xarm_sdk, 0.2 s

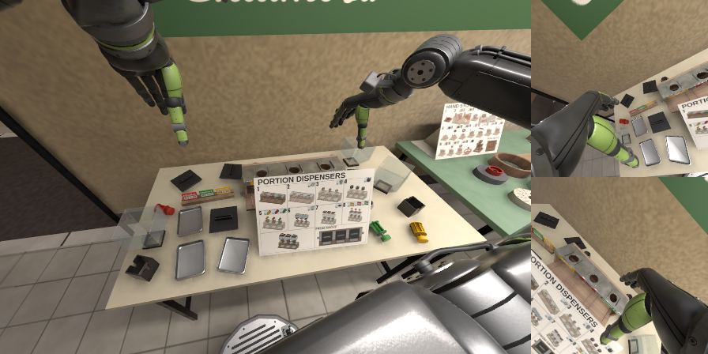R 430 -413 404, 0 0 -100, 100 0 0, 96, tips 15 -12 123, 21 106 124, 4 106 125, -13 107 122, -28 104 102. L 426 2 523, 0 0 -100, -100 0 0, 96, tips 15 12 123, 21 -106 124, 4 -106 125, -13 -107 122, -28 -104 102. Base. Head -21 45. Camera 97 -32 676, 66 -26 -71, -37 -93 0
right.set_servo_cartesian([430.2, -412.8, 404.3, -179.9, -0.1, 90.0])
right.set_gripper_position(850)
right.move_thumb(15.1, -12.0, 123.1)
right.move_index(21.1, 105.6, 124.2)
right.move_middle(3.9, 106.3, 125.3)
right.move_ring(-12.6, 106.7, 121.6)
right.move_little(-28.1, 104.4, 102.2)
left.set_servo_cartesian([425.5, 1.8, 523.3, 179.9, 0.1, -89.9])
left.set_gripper_position(850)
left.move_thumb(15.1, 12.0, 123.1)
left.move_index(21.1, -105.7, 124.2)
left.move_middle(4.0, -106.2, 125.3)
left.move_ring(-12.5, -106.9, 121.5)
left.move_little(-28.1, -104.4, 102.2)
base.move(0.0, 0.0, 0.0)
head.move(-21.5, 44.8)

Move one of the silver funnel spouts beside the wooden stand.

right.set_servo_cartesian([431.3, -412.5, 404.0, -179.9, -0.1, 90.0])
left.set_servo_cartesian([426.9, 2.1, 523.0, 179.9, 0.0, -89.9])
base.move(-13.8, -48.7, 0.7)
